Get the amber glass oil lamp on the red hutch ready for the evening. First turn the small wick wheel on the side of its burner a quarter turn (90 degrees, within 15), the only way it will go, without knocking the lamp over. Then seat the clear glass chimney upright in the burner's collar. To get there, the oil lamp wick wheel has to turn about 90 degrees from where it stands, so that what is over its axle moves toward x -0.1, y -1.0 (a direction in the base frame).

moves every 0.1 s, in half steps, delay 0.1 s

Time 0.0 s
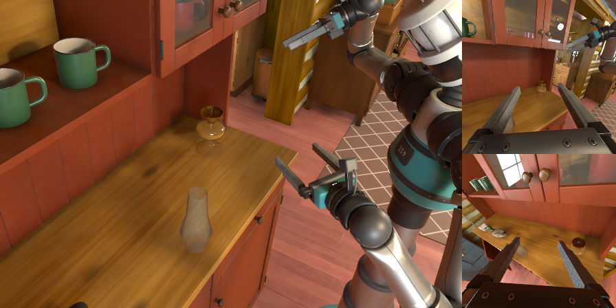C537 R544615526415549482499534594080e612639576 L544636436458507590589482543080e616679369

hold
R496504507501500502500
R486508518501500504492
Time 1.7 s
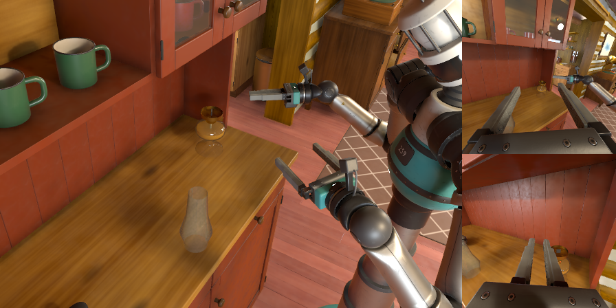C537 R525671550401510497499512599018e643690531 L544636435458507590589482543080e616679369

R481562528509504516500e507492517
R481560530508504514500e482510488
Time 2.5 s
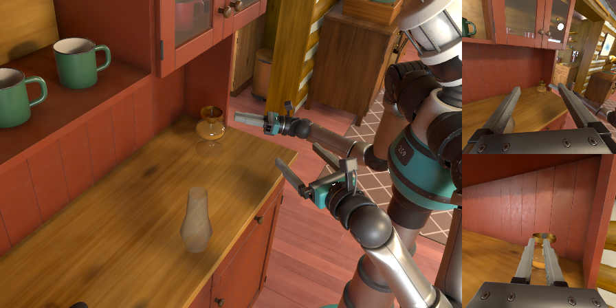C537 R516699564401486504503502600018e626697517 L544636436458507590589482543080e616679369

R494522510
R497508505
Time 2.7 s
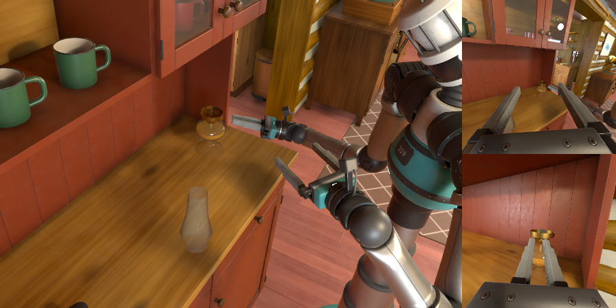C537 R515702565401484503503500600018e622697517 L544636436458507590589482543080e616679369

hold
hold
hold
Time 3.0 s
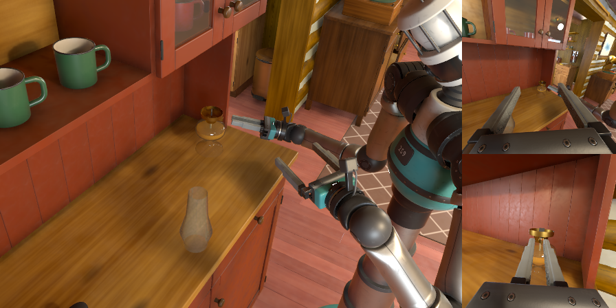C537 R515702565401485504504500600018e622697517 L544636436458507590589482543080e616679369

R491504505
R482508509500498500500
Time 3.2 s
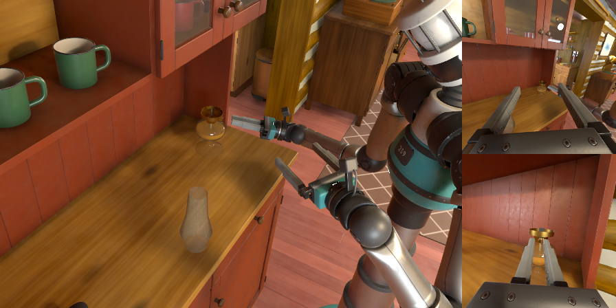C537 R515702565401485504504500600018e622697517 L544636436458507590589482543080e616679369

R476508513
R478506510500498500500
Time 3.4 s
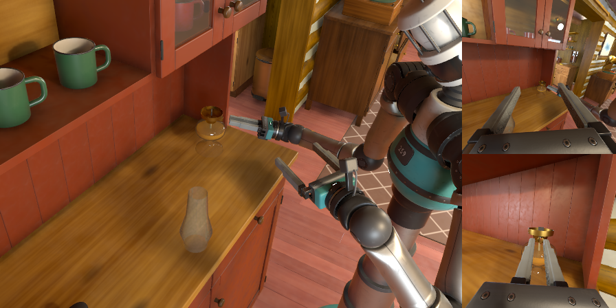C537 R512703567401484503503500600018e619697519 L544636436458507590589482543080e616679369

R481502505500498500500
R482502503
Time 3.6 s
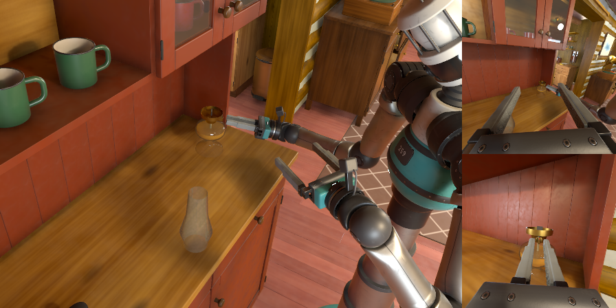C537 R510703567401484502502500600018e617696520 L544636436458507590589482543080e616679369

R484500500
R485502500
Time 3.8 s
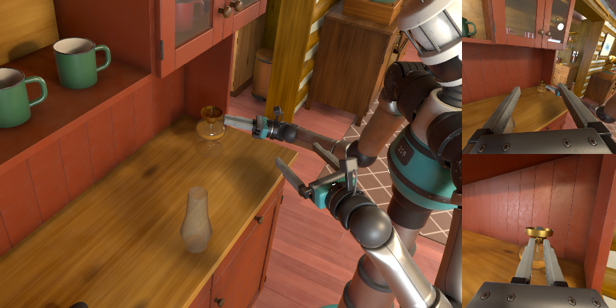C537 R508703567401484502502500600018e615696521 L544636436458507590589482543080e616679369

R492500500
hold
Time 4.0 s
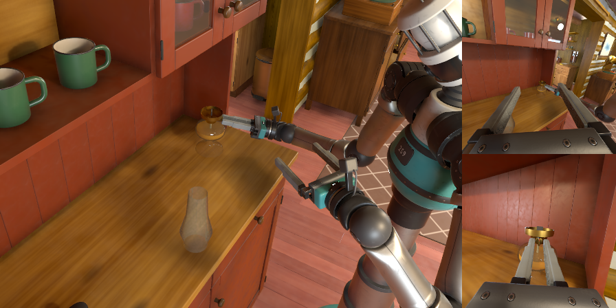C537 R507704567401484502502500600018e614696521 L544636436458507590589482543080e616679369

hold
hold
R501500502500500500482
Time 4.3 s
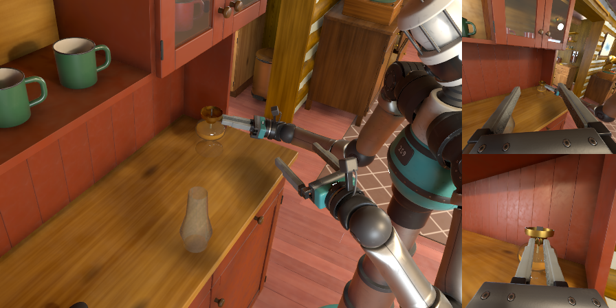C537 R507703567401484502502500600018e614696521 L544636436458507590589482543080e616679369

R501498502
hold
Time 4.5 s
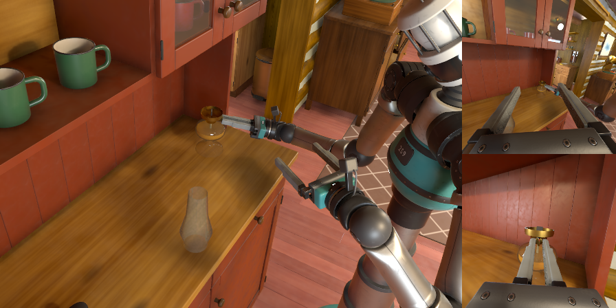C537 R507703567401484502502500600005e614696521 L544636436458507590589482543080e616679369

R500498500498500501500
R500498500490500501500
